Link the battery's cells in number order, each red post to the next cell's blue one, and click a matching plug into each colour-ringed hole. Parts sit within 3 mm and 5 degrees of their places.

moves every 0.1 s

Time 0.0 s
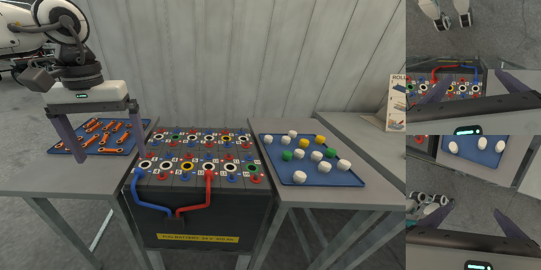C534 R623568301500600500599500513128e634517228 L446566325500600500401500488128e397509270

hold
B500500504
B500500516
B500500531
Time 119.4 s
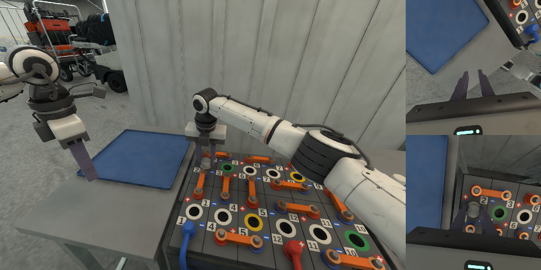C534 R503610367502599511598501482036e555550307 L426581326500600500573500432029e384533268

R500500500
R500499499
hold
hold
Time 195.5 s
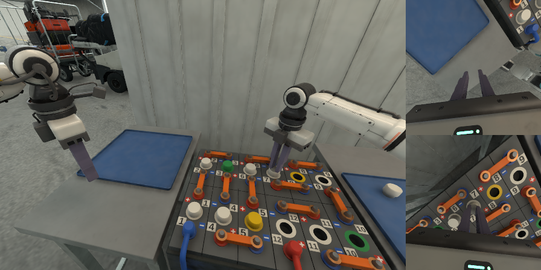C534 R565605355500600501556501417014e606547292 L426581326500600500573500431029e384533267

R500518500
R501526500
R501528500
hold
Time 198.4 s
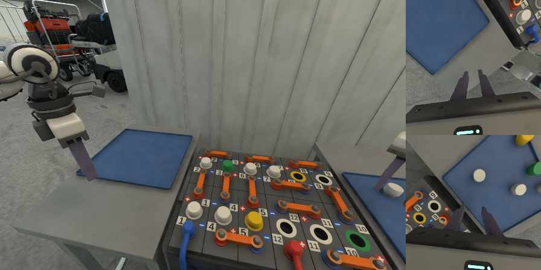C534 R634599319500600500556500417050e636541245 L426581326500600500573500432029e384533267

R546501477
R546500477
R545500478
R542500479
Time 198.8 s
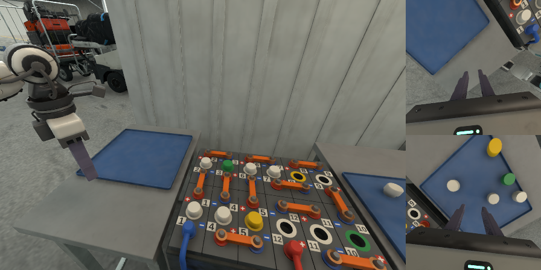C534 R654599309499600500556501417050e637539236 L426581326500600500573500432029e384533267

R538500481
R529500485
R520500490
R510502495
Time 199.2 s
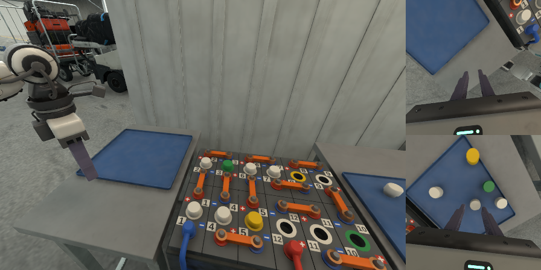C534 R667599303499600500556501417050e637539234 L426581326500600500573500432029e384533267

R504504499
R500504500
hold
hold
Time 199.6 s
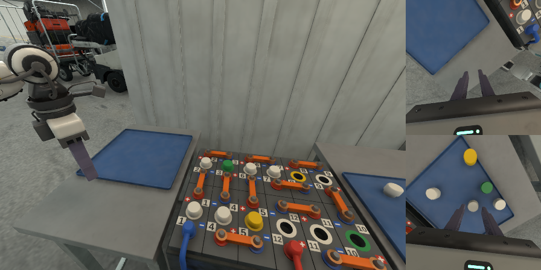C534 R668600302500600500556500417050e637539233 L426581326500600500573500432029e384533267

hold
R500517501
R500531501500500500460
R499525500500500500460
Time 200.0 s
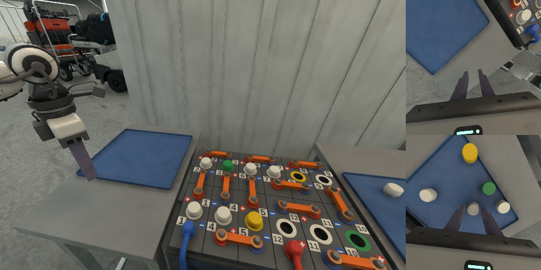C534 R667609302500600500556500417050e637539234 L426581326500600500573500431029e384533267

R499510500500500500460
R500502500
R500500500500500500460
R500500500500500500490
R500500500500500500490
R500500500500500500490
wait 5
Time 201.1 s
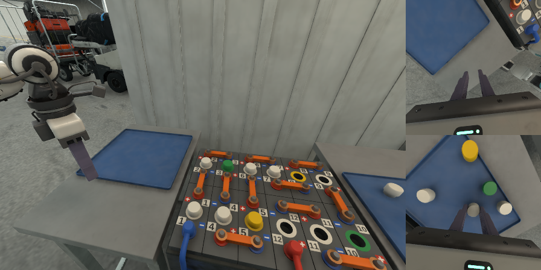C534 R667610302500600500556500417037e637539234 L426581326500600500573500432029e384533267

R500491500
R499480500
R492470500
R483466500
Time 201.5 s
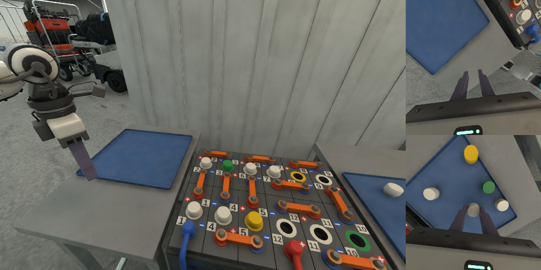C534 R666602303500600500556500417037e637538233 L426581326500600500573500432029e384533267

R467474501
R453486501
R447495501e501502492
R445499502
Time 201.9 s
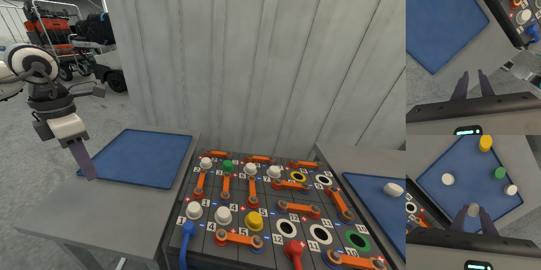C534 R648595303501600500556499417037e638538229 L426581326500600500573500432029e384533267

R445500502
R445501501
R444501502
R444501502
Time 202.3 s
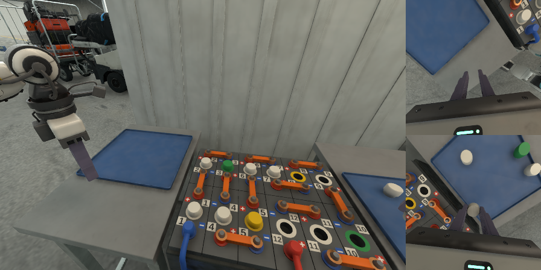C534 R624595304501600500556500417037e638538231 L426581326500600500573500432029e384533267

R445501501
R445500501
R445500502
R446500502
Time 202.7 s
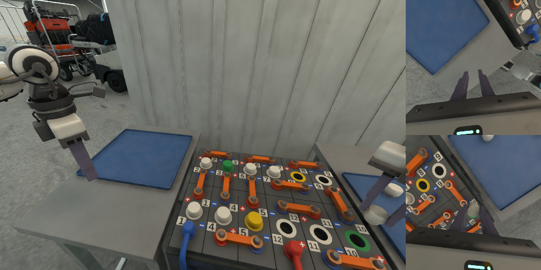C534 R601595305501600500556500417037e637540240 L426581326500600500573500432029e384533267

R446501502
R446501501e490503538
R445500502e487502542
R446500502e482503544
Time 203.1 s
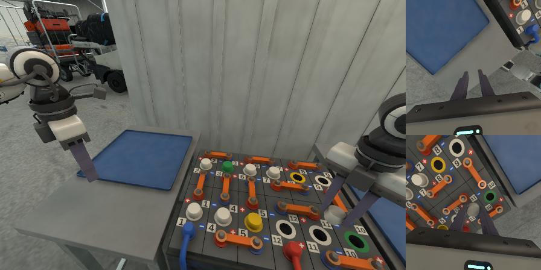C534 R577596306501600500556500417037e632543258 L426582326500600500573500431029e384533267

R450503501e480504541
R456505501
R467507501
R478509501
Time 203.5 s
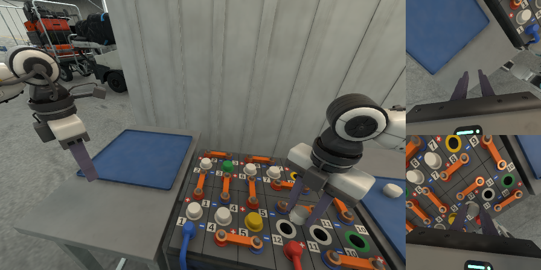C534 R558597306501600500556499417037e624544273 L426581326500600500573500432029e384533267

R489511500
R497511500
R500506500
hold
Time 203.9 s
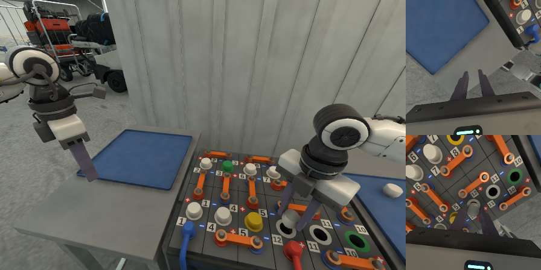C534 R555601306500600500556500417037e622546275 L426581326500600500573500431029e384533267

R500500500
hold
R500502500
R500509499
R500517499
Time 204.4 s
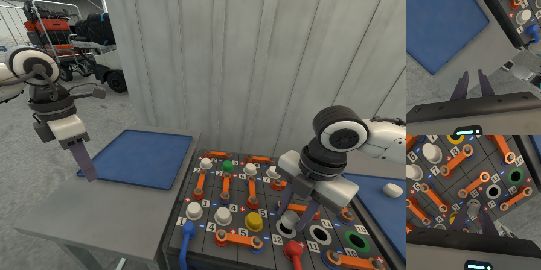C534 R555603306500600500556500417037e623547275 L426581326500600500573500432029e384533267

R500519499
R500516499
R500512500
R500510500
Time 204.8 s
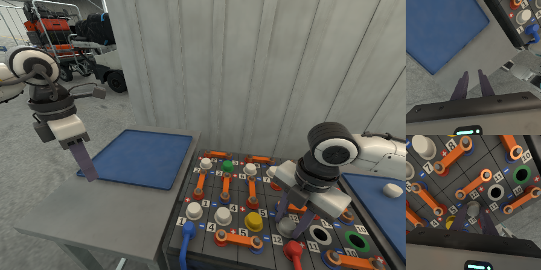C534 R555610306500600500556500417037e623549274 L426581326500600500573500432029e384533267

R500509500
R501512500
hold
R501511500
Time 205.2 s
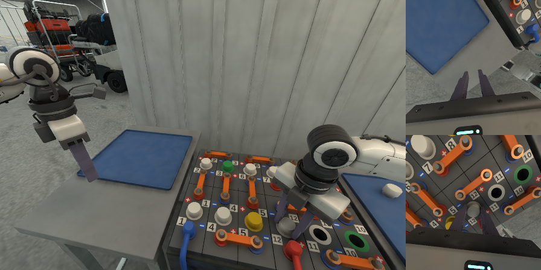C534 R555611306500600501556500417037e623549274 L426582326500600500573500432029e384533267

hold
hold
R500504500
R500500500
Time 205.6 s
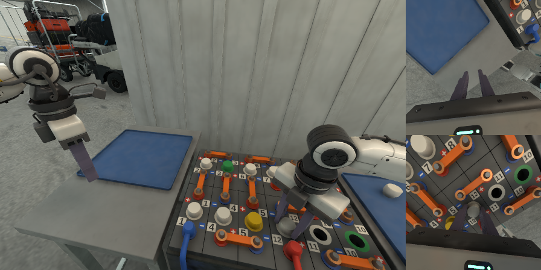C534 R555611306500600500556500417037e623549274 L426581326500600500573500432029e384533267

R500499500
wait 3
R500500500500500500513
hold
hold
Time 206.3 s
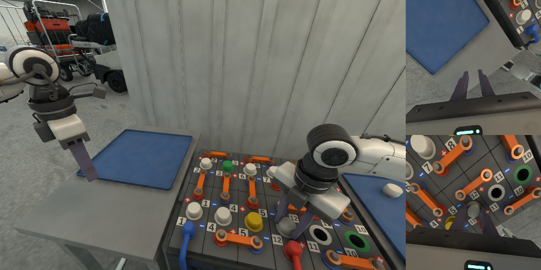C534 R555611306500600500556500417037e623549274 L426581326500600500573500432029e384533267

hold
hold
hold
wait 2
R500489500
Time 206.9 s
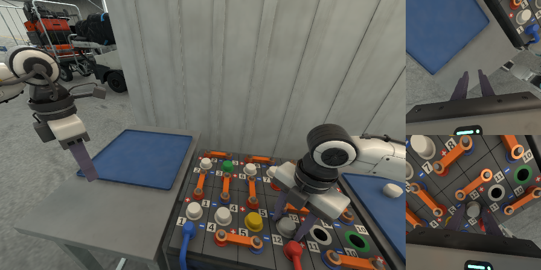C534 R555610306500600500556500417050e623549274 L426581326500600500573500431029e384533267

R500480500
R500485501
R501495500
hold
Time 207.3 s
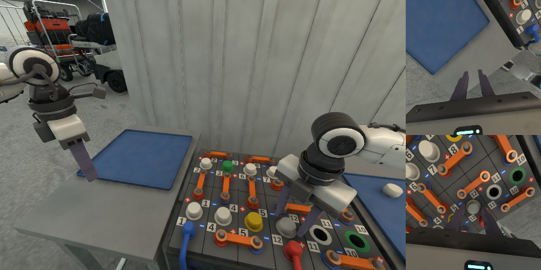C534 R555605306500600500556500417050e623548274 L426581326500600500573500432029e384533267

hold
R500500500500500500464
hold
hold
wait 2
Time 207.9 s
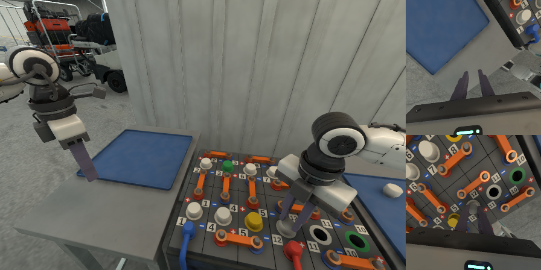C534 R555605306500600500556500417014e623548274 L426581326500600500573500432029e384533267

hold
R500501500
R500505500
R500508500
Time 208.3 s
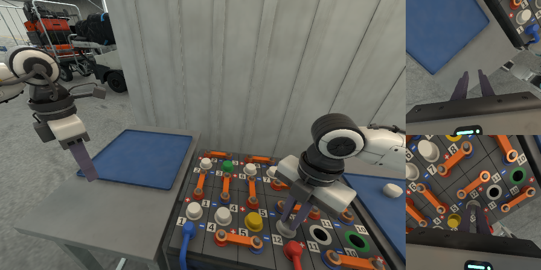C534 R555605306500600500556500417014e623548274 L426581326500600500573500432029e384533267

R500507500
hold
hold
R500514500
R500520500
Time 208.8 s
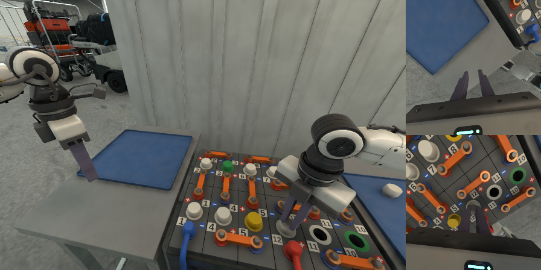C534 R556606306500600501556500417014e623548275 L426581326500600500573500431029e384533267

R500521500
hold
hold
hold
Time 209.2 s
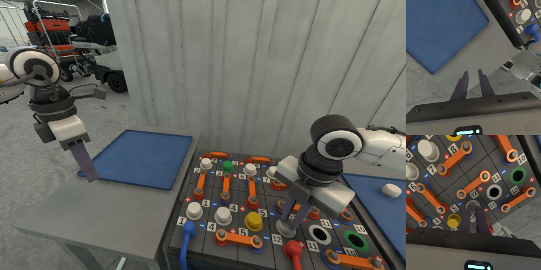C533 R556606307500600500556500417014e623548275 L426582326500600500573500432029e384533268

R500508500e501499499
R500498500e499495501
R500496500
hold
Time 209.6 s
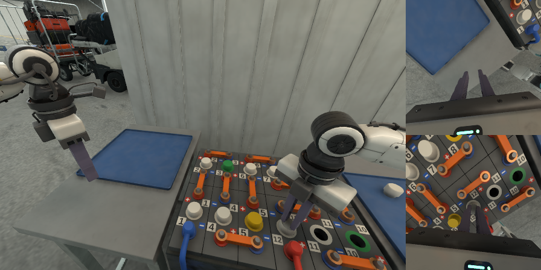C534 R555605306500600499556499417014e623547274 L426581326500600500573500432029e384533267

R500498500
hold
hold
hold
R506493501500500500536
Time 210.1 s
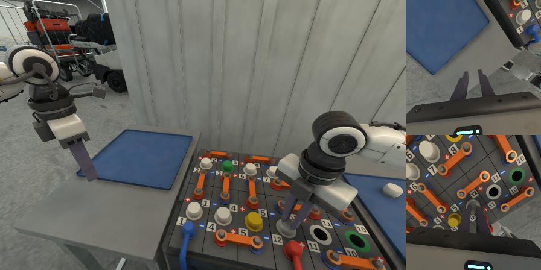C534 R555604306500600500556500417014e623547274 L426581326500600500573500431029e384533267

R514487503501500499500
R528487505501501498500
R542491507501500497500
R551496509502500497500
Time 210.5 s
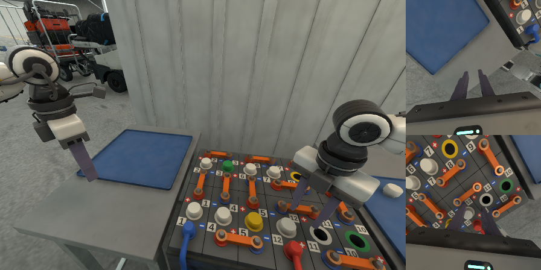C534 R567599308502600501556500417050e628544267 L426581326500600500573500432029e384533267

R555499509502500497500
R556500509502500497500
R556500510502500496500
R556500510502500496500
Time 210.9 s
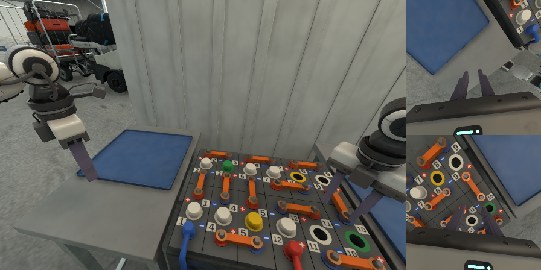C534 R591599312507600504556500417050e634542252 L426581326500600500573500432029e384533267

R556500510502500496500
R556501509503500497500
R556500510503500497500
R556500509502500496500
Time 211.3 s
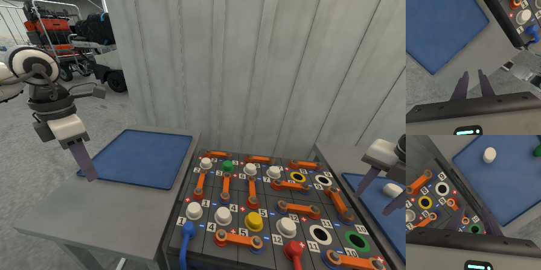C534 R615599316510599508556501417050e637541242 L426581326500600500573500432029e384533267

R556500510502500496500
R555500510502500496500
R556500509503500496500
R555500510503500496500
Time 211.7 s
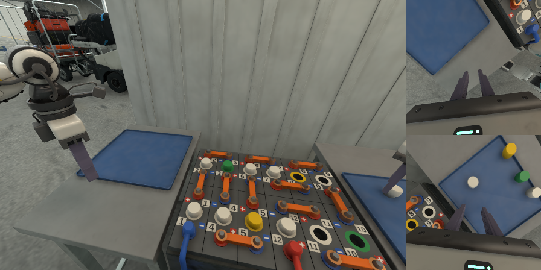C534 R640599320515598510556500417050e637540238 L426581326500600500573500432029e384533267

R556500510502500496500
R555500510502500496500
R555500510503500496500
R555500510503500496500
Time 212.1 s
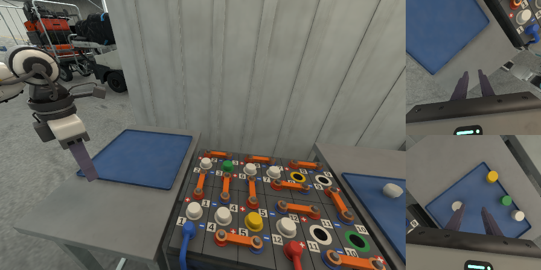C534 R664599324520597513556500417050e637540241 L426581326500600500573500432029e384533267

R555500511502500497500
R551500511502500497500
R545500510502500496500
R535500508502500496500e494500521 Le501500500
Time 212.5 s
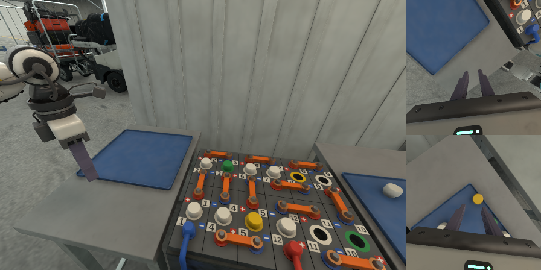C534 R687599327524596516556500417050e634543251 L426581326500600500573500432029e384533267

R524500507
R512501505
R504504502
hold
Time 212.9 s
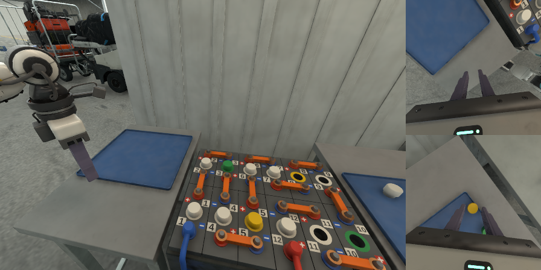C534 R693600329525595517556500417050e633543257 L426581326500600500573500432029e384533267

R500501500
hold
hold
R500516502
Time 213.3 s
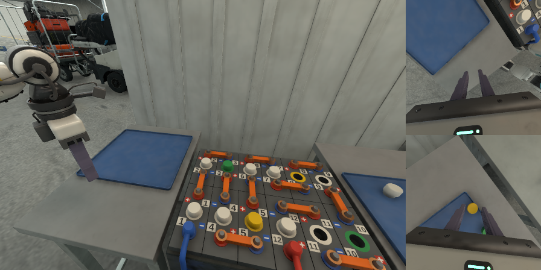C534 R693600329526595517556500417050e633543256 L426581326500600500573500432029e384533267

R500530502501501500460
R500526501500501500460
R500511500500500500460
hold
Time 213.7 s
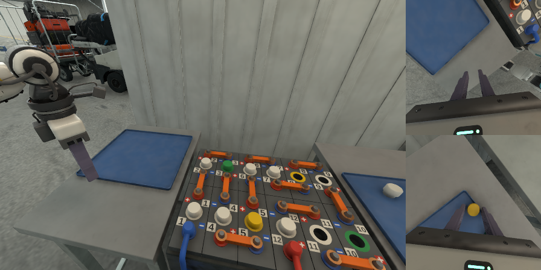C534 R693610329526595517555500417047e633545256 L426581326500600500573500431029e384533267

R500500500500500500460
R500500500500500500490
R500500500500500500490
R500500500500500500490
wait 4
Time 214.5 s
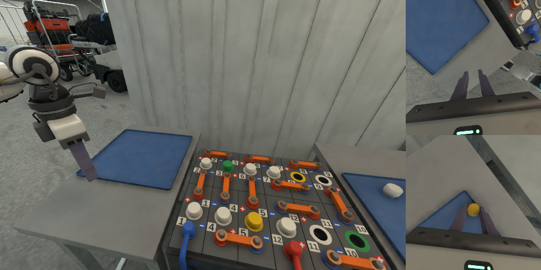C534 R693610329526595517556500417037e633545256 L426581326500600500573500432029e384533267

R500491500
R499480500
R493469501
R483466503
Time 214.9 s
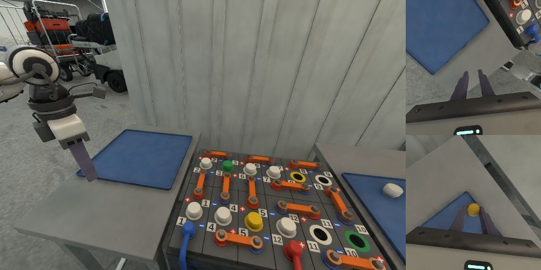C534 R691600330526595517556500417037e633543256 L426581326500600500573500432029e384533267

R468474506
R455486509
R449495510
R447500510
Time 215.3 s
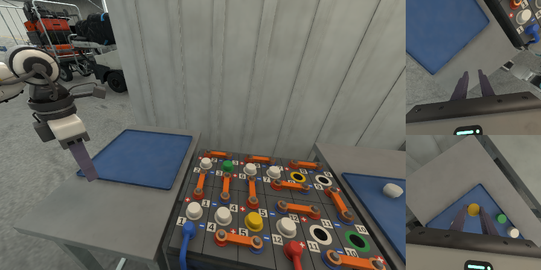C534 R672594334527595517555500417037e635542251 L426581326500600500573500432029e384533267

R446501510
R446501511
R446501511
R447501511
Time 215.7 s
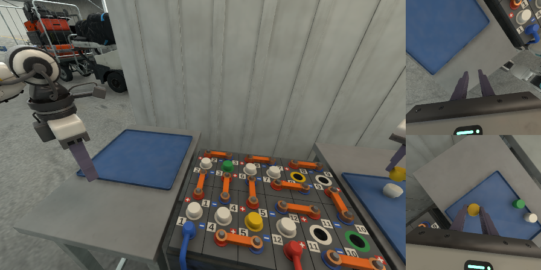C534 R649594338526595517555500417037e634542252 L426581326500600500573500432029e384533267

R447501510e496500514
R447501510e495500517
R447500510e493500520
R447500510
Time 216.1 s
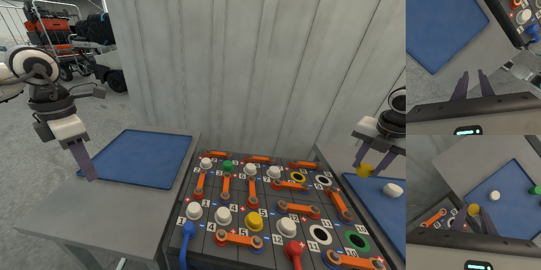C534 R626594343526595517555500417037e632543259 L426581326500600500573500432029e384533267

R447500510
R448500510
R448500511
R448501511
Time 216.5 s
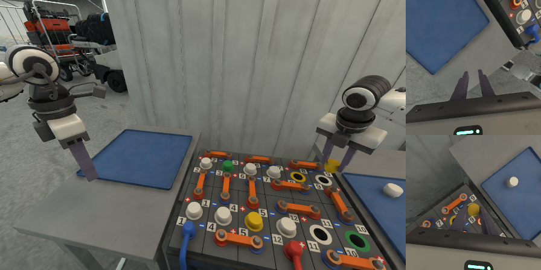C534 R603594347526595517555500417037e625544271 L426581326500600500573500432029e384533267

R451503509
R457505508
R468508506e486501516
R479510504
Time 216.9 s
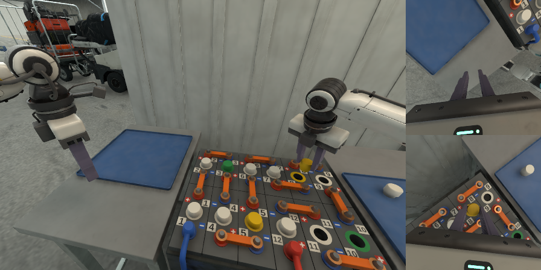C534 R587597350526595517555499417037e617545282 L426581326500600500573500431029e384533267

R490510503
R497510501
R500507500
hold
